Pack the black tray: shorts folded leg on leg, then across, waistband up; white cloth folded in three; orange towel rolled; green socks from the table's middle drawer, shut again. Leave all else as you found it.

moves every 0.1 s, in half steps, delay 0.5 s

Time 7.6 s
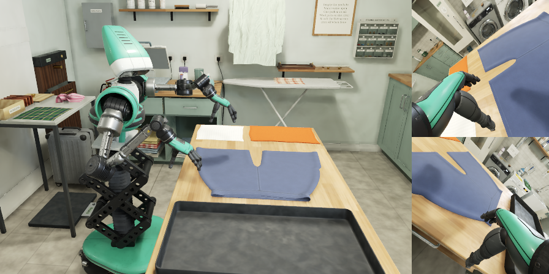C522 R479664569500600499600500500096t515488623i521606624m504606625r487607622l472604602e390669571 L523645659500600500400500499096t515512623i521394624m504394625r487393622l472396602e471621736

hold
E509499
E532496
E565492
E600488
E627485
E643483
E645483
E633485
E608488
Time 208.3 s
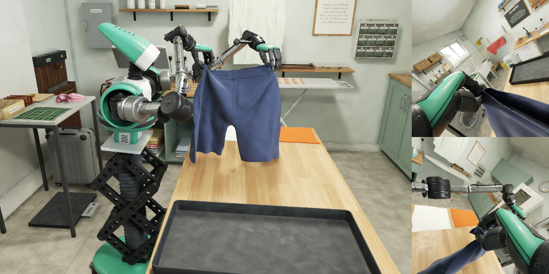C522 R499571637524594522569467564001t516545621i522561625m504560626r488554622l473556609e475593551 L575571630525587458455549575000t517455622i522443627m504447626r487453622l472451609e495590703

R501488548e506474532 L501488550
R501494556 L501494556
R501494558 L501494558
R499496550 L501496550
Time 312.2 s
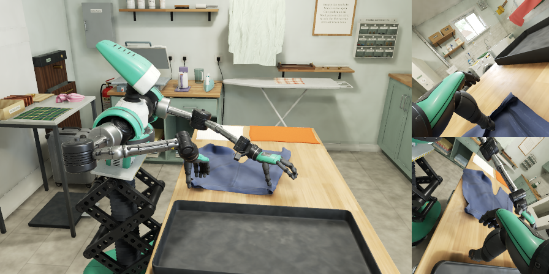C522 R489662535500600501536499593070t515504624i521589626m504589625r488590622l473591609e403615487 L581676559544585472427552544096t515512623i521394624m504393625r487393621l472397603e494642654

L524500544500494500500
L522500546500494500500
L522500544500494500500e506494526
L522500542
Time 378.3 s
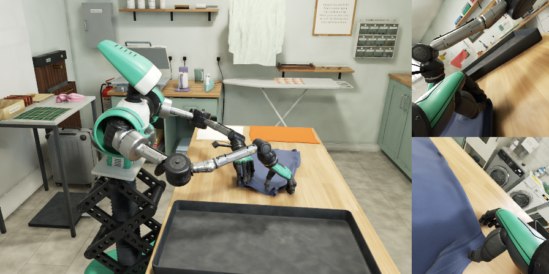C522 R574684554491599504599509511075t515502624i521592625m504591625r488592622l472594608e476645522 L537679562505588454491547588003t512470624i521453625m502452626r488453621l472451609e494650678

R494500498500500498500t500506500i500494500m500495500r500496500l500494501
R494500498t500506500i500495500m500495500r500496500
R494500500t500506500i500495500m500495500r500495500l500495500
R494498500t500505500i500495500m500495500r500495500l500496500
R494500500500500498500t500505500i500495500m500495500r500495500l500496500
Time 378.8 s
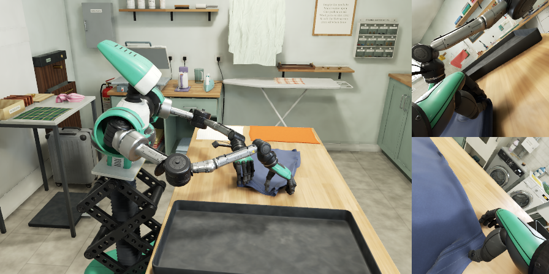C522 R574684554491599504599509511070t515504624i521589625m504589625r488591622l473591608e476645521 L537679562505588454491547588003t512470624i521453625m502452626r488453621l472451609e494650678

R494500500t500505500i500495500m500496500r500495500l500496500
R494500500t500505500i500495500m500496500r500495500l500496500
R494500500i500495500m500496500r500495500l500496500
R494500500502500498500t500505500i500495500m500496500r500495500l500496500
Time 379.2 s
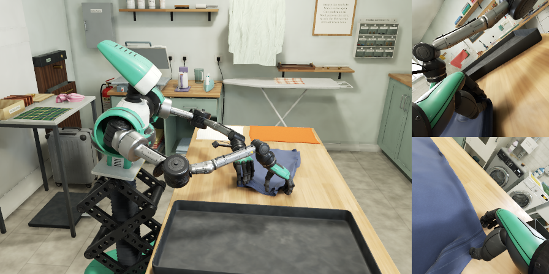C522 R573684554492600504599508511057t515510624i521581625m504582625r488584622l473584609e474646520 L537679562505588454491547588003t512470624i521453625m502452626r488453621l472451609e494650678

R494500500i500495500m500496500r500495500l500496500
R494500500t500505500i500495500m500496500r500495500l500496500
R494502500500500498500t500505500i500495500m500496500r500494500l500496500
R494502500t500505500i500495500m500496500r500494500l500495500
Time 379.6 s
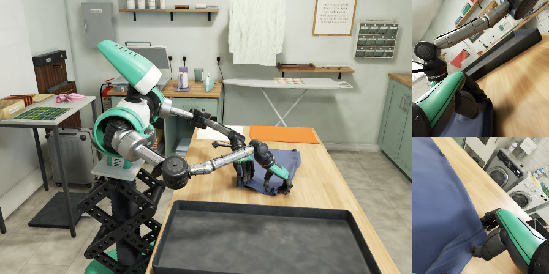C522 R572684554493600504599507511047t515514624i521575625m504577625r488578622l473579609e473647518 L537679562505588454491547588003t512470624i521453625m502452626r488453621l472451609e494650678

R494502500t500505500i500495500m500496500r500494500l500495500
R496502500t500505500i500495500m500496500r500494500l500495500
Rt500505500i500495500m500496500r500494500l500495500
Rt500506500i500494500m500496501r500494500l500495500
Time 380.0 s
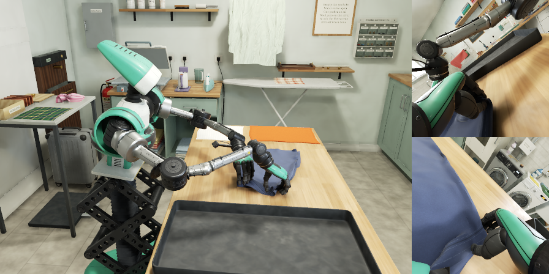C522 R570684554493600505599506511037t515518624i521569625m504571625r488572622l473574609e472647517 L537679562505588454491547588003t512470624i521453625m502452626r488453621l472451609e494650678

Rt500506500i500494500m500496501r500494500l500494500
Rt500507500i500494500m500495500r500494500l500494500
R500502500t500508500i500493500m500494500r500494500l500494500
Rt500509499i500493499m500494499r500494500l500494500
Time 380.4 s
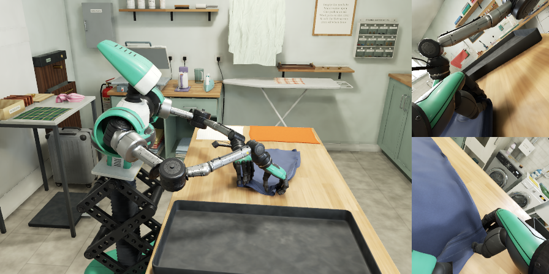C522 R570684554494600505599505511028t515522625i521564626m504566625r488564622l472567609e471647516 L537679562505588454491547588003t512470624i521453625m502452626r488453621l472451609e494650678

Rt500505499i500492499m500495500r500494500l500494500
Ri500492498m500495500r500494499l500494500
Ri500493498m500495500r500495499l500494500
Rm500495499
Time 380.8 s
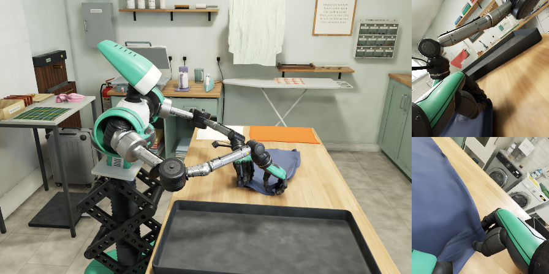C522 R570684554494600505599505511020t515525625i521558626m504561626r488557622l472560609e471647516 L537679562505588454491547588003t512470624i521453625m502452626r488452621l472451609e494650678

Rm500495500
Rm500495500
Rt500505499i499498499m500498500
Rt501519496i499493498m500498498 L500498500
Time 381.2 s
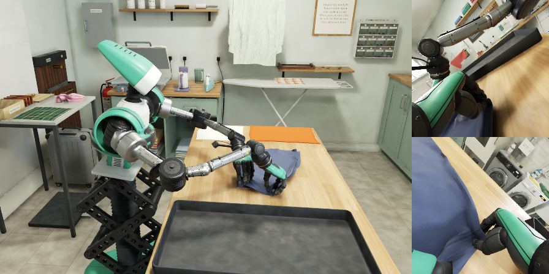C522 R570684554494600505599505511011t515527625i521551626m504554626r488549622l472553610e471647516 L537679562505588454491547588003t512470624i521453625m502452626r488452621l472451609e494650678

R500494504t503530490i498487494m500495496 L500492502
R500484506500498500500t504537485i498482492m501492495 L500484504
R502472508500496500500i499481491 L500476508
R502464510500494500500 L500472510
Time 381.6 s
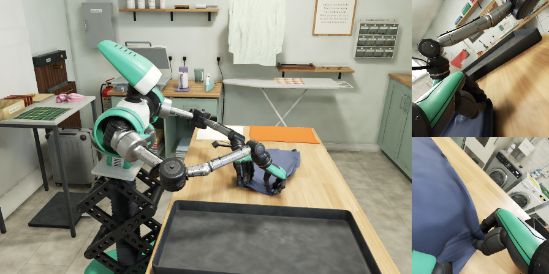C522 R570684554494600505599505511008t515527625i522550625m504549626r488547621l472550610e471647516 L537679562505588454491547588003t512470624i521453625m502452626r488452621l472451609e494650678

R502460512500494498500t503533485i499480490m500490495 L500468510
R502462512 L500468510
R502460510500496500500 L500466510
R502462510500494500500m500490495 L500470510e504480510
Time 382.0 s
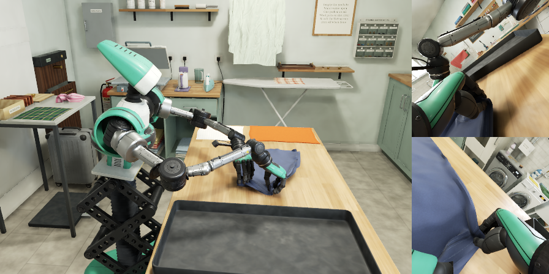C522 R570682555494600505599505512002t515533624i520551626m505549625r488547621l472550610e472646517 L537677562505588454491547588003t512470624i521453625m502452626r488452621l472451609e494648679

R500470508 L500476508
R500480506500498500500 L500482504
R500490504t503533485 Lt506467487
hold
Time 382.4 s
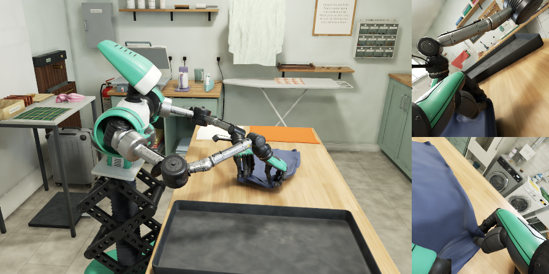C522 R570675557495600504599505515002t516533624i521550626m505550625r488547621l472550610e474644518 L538671564505588454491547588002t512470624i521453625m502452626r488452621l472451609e495646681

hold
R500498500 L498498502
R500492508500498500500 L500494510
R502486520 L500488520498500500500
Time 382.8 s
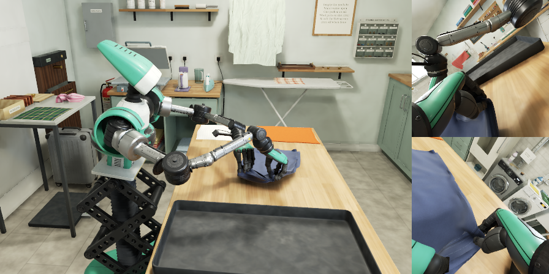C522 R570669558494600504598505517002t516533624i521550626m504550625r488547621l472550610e475642519 L538667566505588453491547588002t512470624i521453625m502452626r488452621l472451609e495643682

R504478532 L502484532496500500500
R504474540500498500500 L504480542494500500500
R504470546e518480522 L504480546
R504470546500496500500 L504478544496500500500
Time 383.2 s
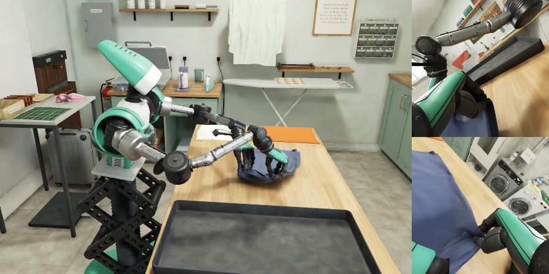C522 R571669559494600504598505518002t516533624i521550626m504550625r488547621l472550610e475642519 L538667566505588453491547588002t512470624i521452625m502452626r488452621l472451609e495643683

R506470544 L504478542496500500500
R504472542 L504478542494500500500
R504478534500498500500 L502484534
R502484524 L502488524
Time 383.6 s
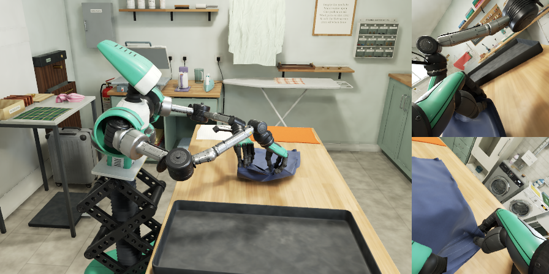C522 R571665565494600504598505519002t516533624i521550626m504550625r488547621l472550610e478640522 L538663573505587451491549586002t512470624i521452625m502452626r488452621l472451609e494644687

R502492512 L500492512498500500500
R500496502
hold
hold
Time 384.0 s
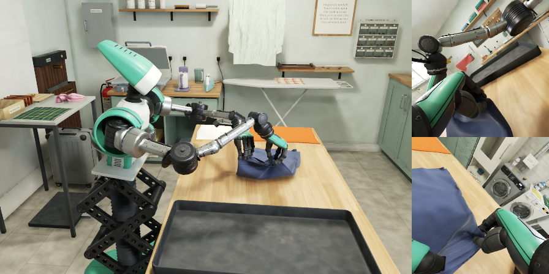C522 R572659574494600504598505520002t516533624i521550626m504550625r488547621l472550610e481636527 L539659581506585448491552585002t512470624i521452625m502452626r488452621l472451609e491645694

hold
hold
B500503500
B500512500
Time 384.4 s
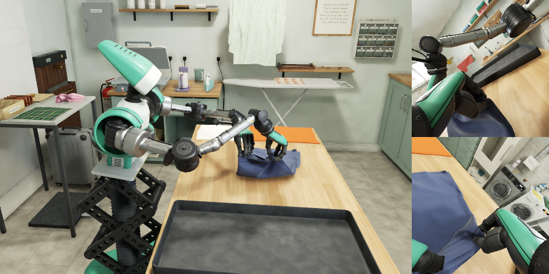C522 R573658576494600504598505521002t516533624i521550626m504550625r488547621l472550610e482635530 L539658583506585447491553584002t512470624i521452625m502452626r488452621l472451609e490645697

B500526500
B500539500
B500549499
B500556499
B501560499
B501560500
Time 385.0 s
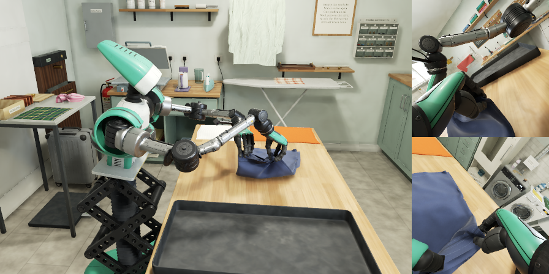C522 R573658578494600505598505521002t516533624i521550626m504550625r488547621l472550610e483635534 L539658585506585448491553585002t512470624i521452625m502452626r488452621l472451609e491645701

B500556500
B499549500
B500538499
B500525500
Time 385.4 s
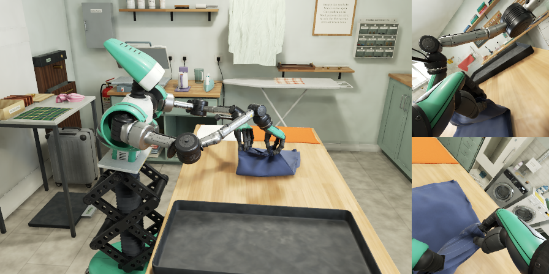C522 R575658599494600504598505521002t516533624i521550626m504550625r488547621l472550610e485635556 L542658607506585447491553584002t512470624i521452625m502452626r488452621l472451609e493645723

R500500492 B500512500
hold
hold
hold
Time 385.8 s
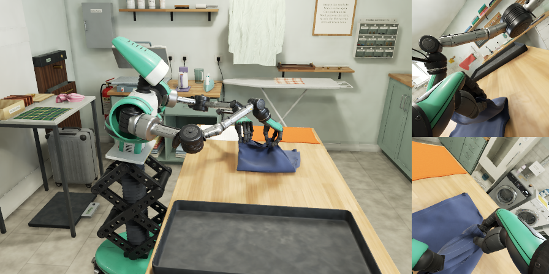C522 R577658621494600504598505521002t516533624i521550626m504550625r488547621l472550610e487635576 L544658629506585447491553584002t512470624i521452625m502452626r488452621l472451609e495645743

hold
hold
hold
hold
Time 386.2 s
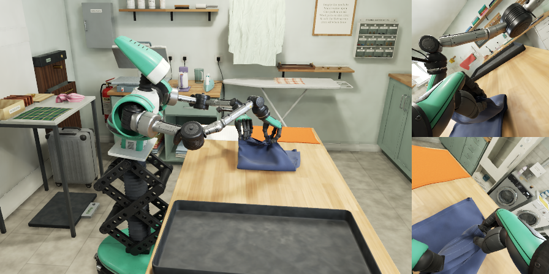C522 R578658625494600504598505521002t516533624i521550626m504550625r488547621l472550610e487635579 L544658632506585447491553584002t512470624i521452625m502452626r488452621l472451609e495645746

hold
hold
hold
hold
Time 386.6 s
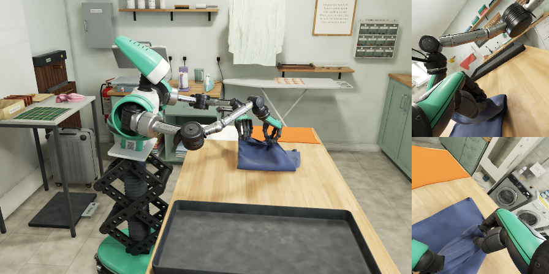C522 R578658625494600504598505521002t516533624i521550626m504550625r488547621l472550610e487635579 L544658633506585447491553584002t512470624i521452625m502452626r488452621l472451609e495645746

R500504508 L500504508
R502510516498500498500 L502510516500498500500
R504516526 L506518524
R506518532496500498500 L508522530500498500500
R506522532496500498500 L508524534500498500500
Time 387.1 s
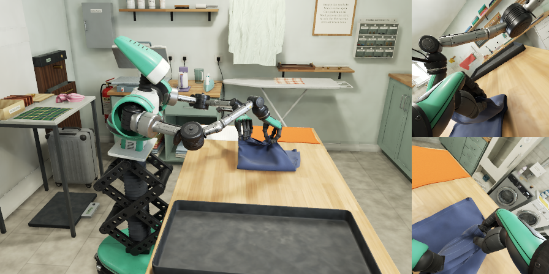C522 R578658625494600504598505521002t516533624i521550626m504550625r488547621l472550610e487635579 L544658632506585447491553584002t512470624i521452625m502452626r488452621l472451609e495645746

R506522532 L506524534
R506522532496498498500 L506524532500498500500
R508522532496500496500 L506526532500496500500
R508524534496500496500 L508524532500496500500
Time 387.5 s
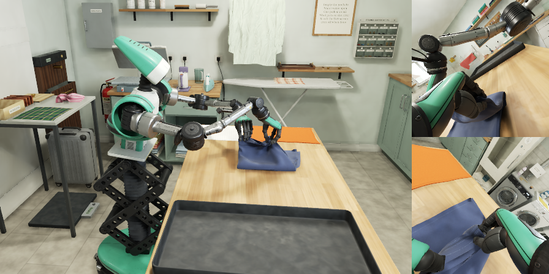C522 R578661629494600503598505521002t516533624i521550626m504550625r488547621l472550610e488636581 L545661636506585447490553584002t512470624i521452625m502452626r488452621l472451609e494647748

R506524532496500496500 L508526534
R506522532496498496500 L506526534500498502500
R506524532494500494500 L506526532500496500500
R506524532494500494500 L506526532500496500500e486502520
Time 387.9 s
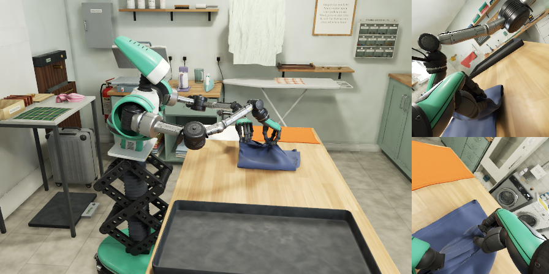C522 R580666636496600500598504521002t516533624i521550626m504550625r488547621l472550610e489637586 L547667643507585447489553584002t512470624i521452625m502452626r488452621l472451609e490650752

R506524530494500496500 L506524530500496500500e486502518
R506520522496500496500 L506520526
R504514518 L502514518
R502508508498500498500 L502508510
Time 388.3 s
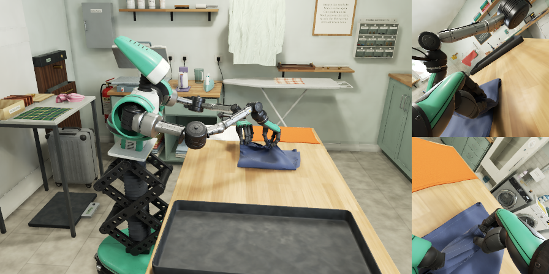C522 R582671642499600497598502521002t516533624i521550626m504550625r488547621l472550610e490639591 L548672650508585448487553584002t512470624i521452625m502452626r488452621l472451609e487652756

hold
R500498500
hold
hold
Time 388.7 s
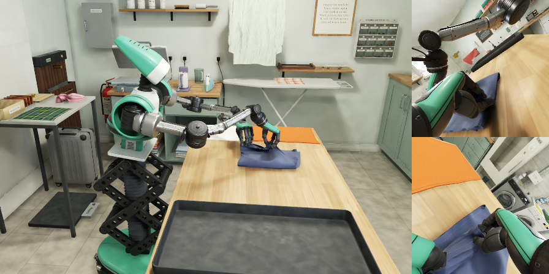C522 R583675647501600494598500521002t516533624i521551626m504550625r488547621l472550610e491640595 L549676655509585448486553583002t512470624i521452625m502452626r488452621l472451609e485653758

hold
hold
R500498502
hold
hold
R500498500
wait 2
L498500502t506470489i498515493m503507496r499499500l500498500
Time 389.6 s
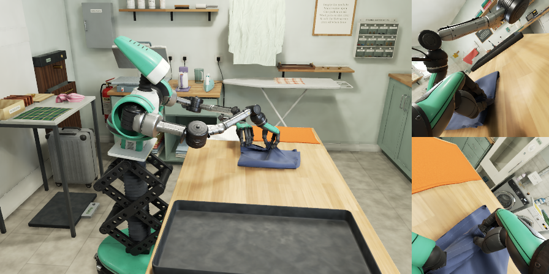C522 R583675648501600493598500521002t516533624i521551626m504550625r488547621l472550610e491640596 L550677655509585448486553583002t512470624i521452625m502452626r488452621l472451609e485653758

L498500504t504484495i500501498m502497498r499490501l499491501
L500500506t503500499i500486501m501485499r499479502l499482501
L500498506t502507501i500482501m500482499r500484500l500480500
L500498506t502510501i499481499m500484499r501491499l501487499
L500498506i499488499m500490500r501495499l502494499
L500500506t500503500i500495500m500497500
Li500500501
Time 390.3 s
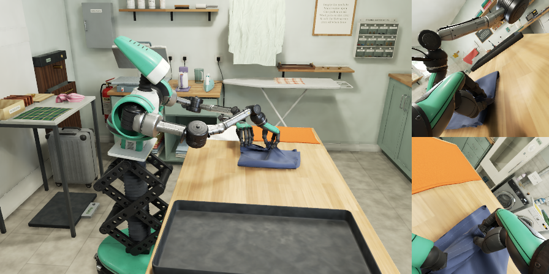C522 R583675648501600493598500521002t516534624i521551626m504550625r488547621l472550610e491640596 L549677656509585448486553583004t513468624i522450625m504448626r487447622l471445610e484653759

Lt500499500
L500498500t500499500
hold
hold
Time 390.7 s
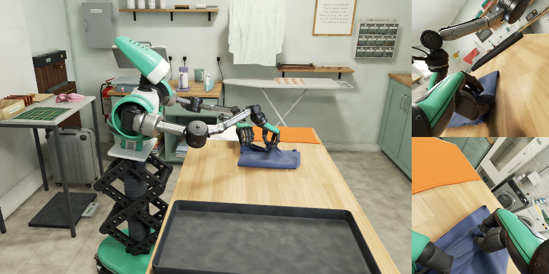C522 R583675648501600493598500521002t516534624i521551626m504550625r488547621l472550610e491640596 L550677657509585448485553583032t515476624i521429625m504429625r488431622l473429609e484653760

hold
L502496514502500500500
L502494530506498500500
L504488546510496502500
L502482552512494504500
L496470552516492504500
L488462550518490504500
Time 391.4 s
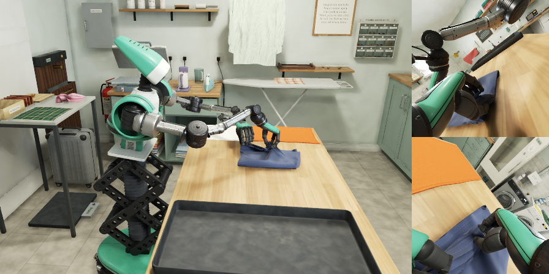C522 R583675648501600493598500521002t516534624i521551626m504550625r488547621l472550610e491640596 L550677657509585448485553584030t515476624i521431626m504430625r488430622l473429609e484653760

L480454548520490504500
L476454546520490506500e482450534
L474454546518488506500
L476456546518488506500
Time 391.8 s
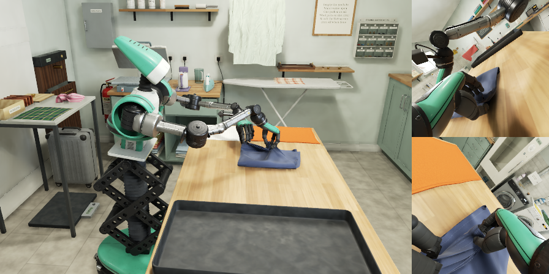C522 R583675648501600493598500521002t516534624i521551626m504550625r488547621l472550610e491640596 L550674667509588454482547586030t515476624i521431626m504430625r488430622l473429609e481648765

L476462550516488504500
L478468552514488504500
L478474554510486506500
L480474554510486506500
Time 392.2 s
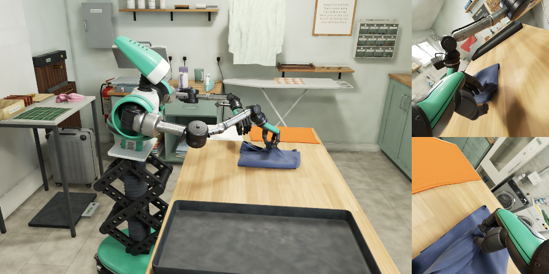C522 R583675648501600493598500521002t516534624i521550626m504550625r488547621l472550610e491640596 L546666677509594467474534590030t515476624i521431626m504430625r488430622l473429609e477638773

L480476556510486506500
L478476556508486504500
L478480558508486504500
L476482558508486504500
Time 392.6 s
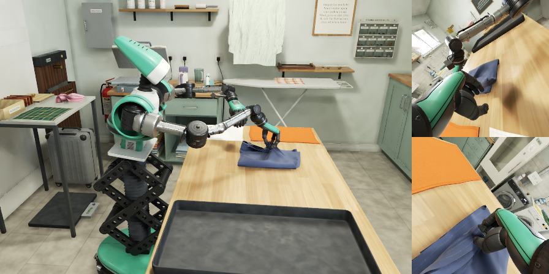C522 R583675648501600493598500521002t516534624i521550626m504550625r488547621l472550610e491640596 L541658688509597478465524591030t515476624i521431626m504430625r488430622l473429609e471633778

L476482560510486506500
L478484558510488506500
L482490548508490504500
L486494534504492502500
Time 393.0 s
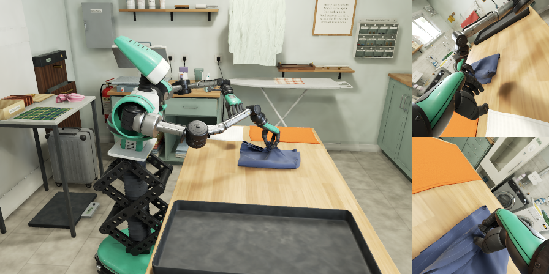C522 R583675648501600493598500521002t516534624i521550626m504550625r488547621l472550610e491640596 L537654699508598484455517588030t515476624i521431626m504430625r488430622l473429609e463629783

L492496518
L498498506
hold
hold
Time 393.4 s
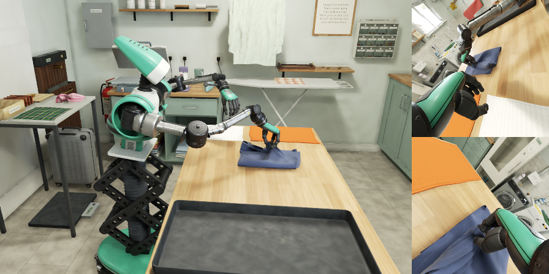C522 R583675648501600493598500521002t516534624i521550626m504550625r488547621l472550610e491640596 L533651710506599491447511584030t515476624i521431626m504430625r488430622l473429609e456626786

hold
R500498504494502498500
R500498506488504496500
R502496508482506492500
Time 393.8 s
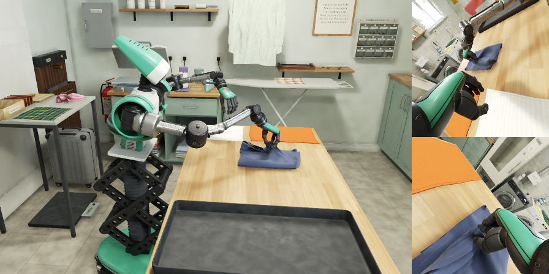C522 R583675648501600493598500521002t516534624i521550626m504550625r488547621l472550610e491640596 L531650715505600492444509582030t515476624i521431626m504430625r488430622l473429609e452625787

R504496508478510490500
R504496510474510490500
R502498512474510490500
R502498512474510490500
